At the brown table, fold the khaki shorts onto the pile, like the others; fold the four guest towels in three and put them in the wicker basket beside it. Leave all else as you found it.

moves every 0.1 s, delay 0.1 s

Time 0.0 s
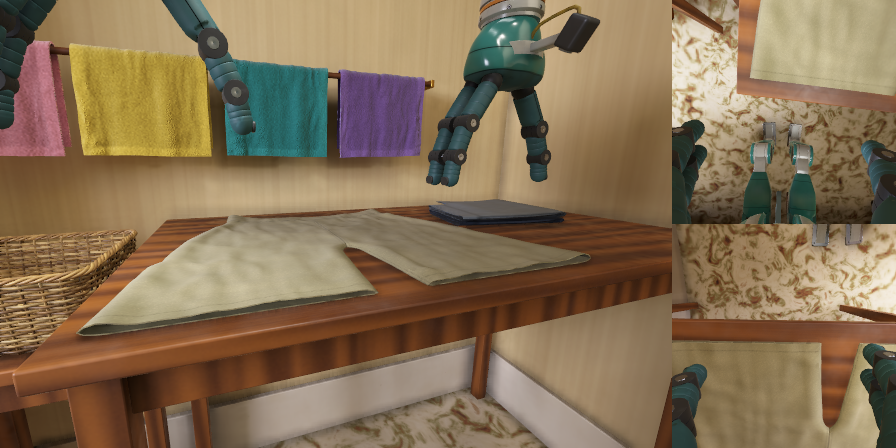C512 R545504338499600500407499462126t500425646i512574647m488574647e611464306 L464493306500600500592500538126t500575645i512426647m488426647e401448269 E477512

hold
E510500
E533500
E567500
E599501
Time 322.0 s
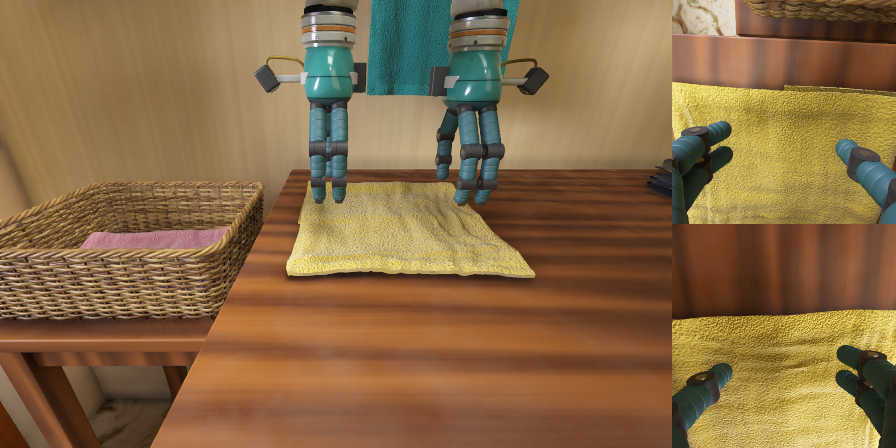C524 R539529348500600499499499400088t500447646i512552647m488552647e592474295 L498529348500600500501500600088t500553646i512448647m488449646e438471304 E500524

R500511500 L500511500
R500512500 L500512500501500500500
R500513501 L500512500
R500513501501500500500 L500513500
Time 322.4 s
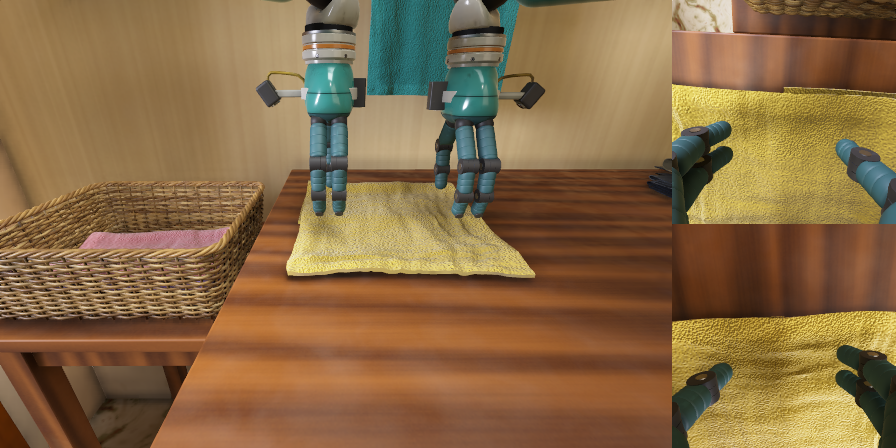C524 R539532348500600500499500400088t500447646i512552647m488552647e592476295 L498533348499600500501500600088t500553646i512448647m488449646e438473304 E500524

R500512501 L500512501501500499500
R500510500 L500510501
R500509500 L500508500
L500506500
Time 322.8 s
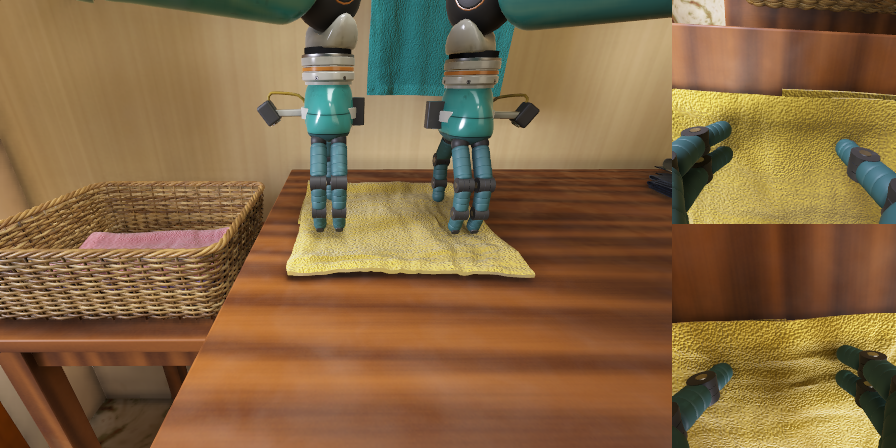C524 R538538348500600501499501400088t500447646i512552647m488552647e592479294 L499538348500600501501499600088t500553646i512448647m488449646e438476304 E500524

R500502500
Rt500502500i500496500m500496500
Rt500508500i500492500m500492500
Rt500513500i500488500m500488500
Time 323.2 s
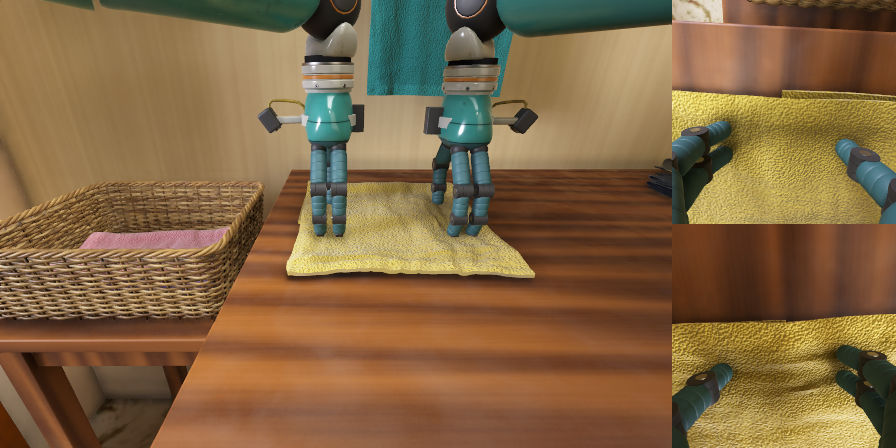C524 R538539348500600501499501400087t500447646i512551647m488552647e592479294 L499540348500600501501499600088t500553646i512448647m488449646e438476304 E500524

Rt500511500
R500502500t500506500 L500501500
R500503500t500502500 L500502500
R500503500 L500504500
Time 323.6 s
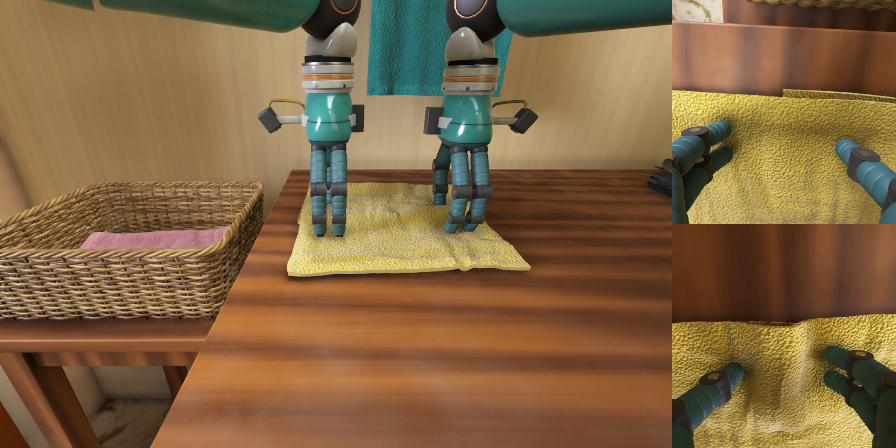C524 R538540348500600501499501400066t500458646i512541647m488541647e592479294 L499540348500600501501499600088t500553646i512448647m488449646e438476304 E500524

R500503500t500502500i500497500m500496500 L500504500
R500504500m500497500 L500504500
Rt500501500 L500504500
L500504500
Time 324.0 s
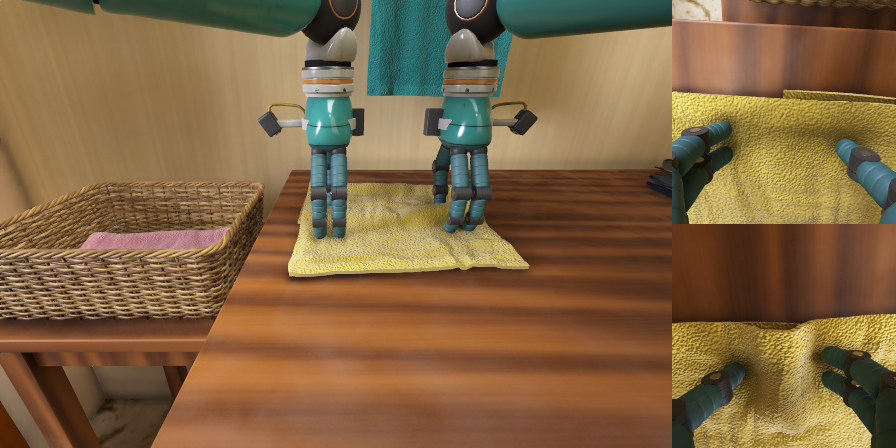C524 R538540348500600502498502400065t500458645i512539647m488540647e592480295 L499541348500600501501499600088t500553645i512449646m488449646e438477304 E500524

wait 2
Rt500504500i500496500m500496500 Lt500495500i500505500m500505500
Rt500513499i500490499m500489499
Rt500523496i500483497m500482497 Li500506500m500506500
Rt500528493i500479495m500478495 Lt500496500i500506500m500506500
R500504500t500525492i500480495m500479495 Li500506500m500506500
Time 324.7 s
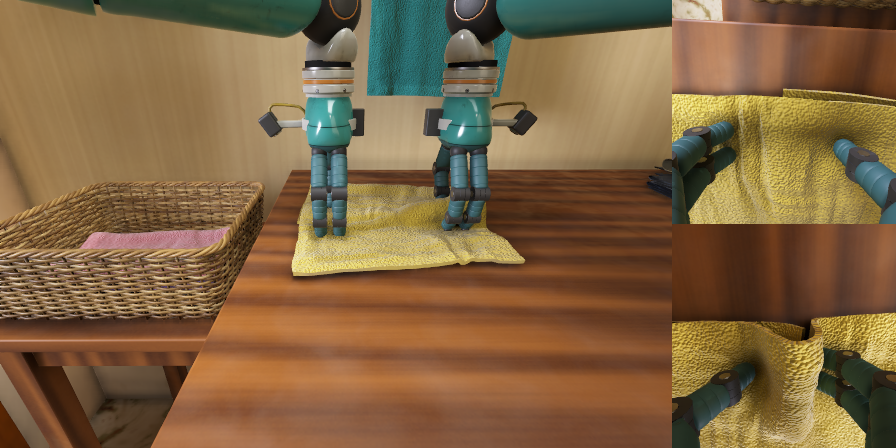C524 R538540348500600502498502400039t500472644i512527645m488528645e592480295 L499541348500600501501499600082t500551645i512451646m488452646e438477304 E500524

Rt500519494i500483496m500482496 Lt500496500i500506500m500506500
Rt500513497i500487498m500486498 Li500506501m500506501
R501502500t500511498i500489498m500489498 Lt500496501i500506501m500506501
R501503500t500512496i500488497m500488497 L499504501t500496501i500506501m500505501
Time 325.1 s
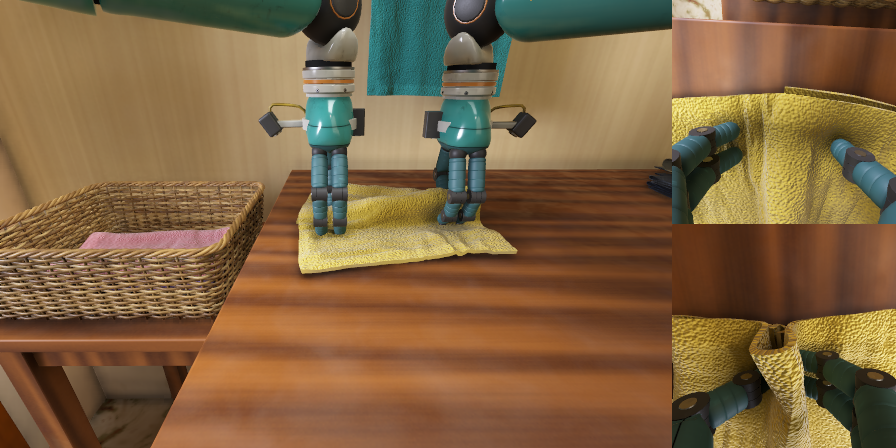C524 R538541348500600501499501400008t500488640i512513643m488513643e592480295 L499541348501600501501499600075t500548645i512456646m488458646e438477304 E500524

R501504501t500513495i500487496m500487496 Lt500495500m500505500
Rt500514494m500486495 Li500505500m500505500
Ri500487495m500486495 Lt500495500i500505500m500505500
Rt500515494 Lt500495500i500505500m500505500
Ri500486495m500486495 Lt500495500i500505500m500505500
Rm500485495 Lt500495500i500505500m500505500
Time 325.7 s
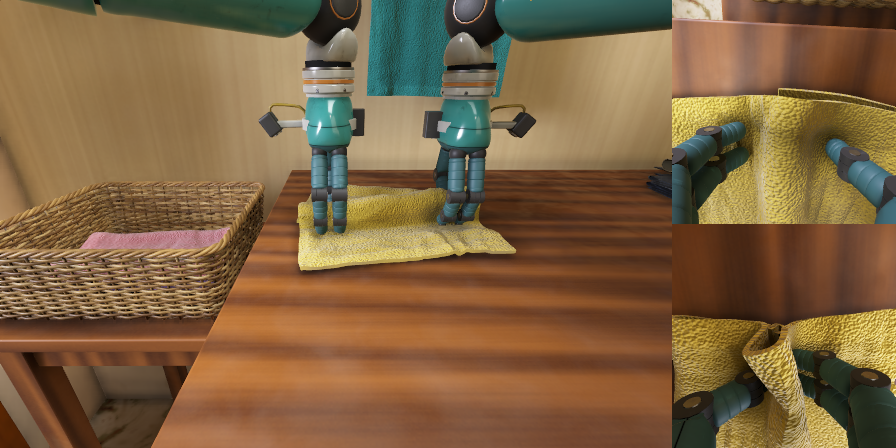C524 R538540348500600502498502400006t500489641i512511644m488513644e592480295 L499541348501600501501499600064t500543645i512461647m488463647e438477304 E500524

Rt500515493 Lt500495500i500505500m500505500
Rt500516493i500485494m500484494 Lt500495500i500505500m500505500
Lt500495500i500505500m500505500
Ri500485494 Lt500495500i500505500m500505500
R501504500m500484493 Lt500495500i500505500m500505500
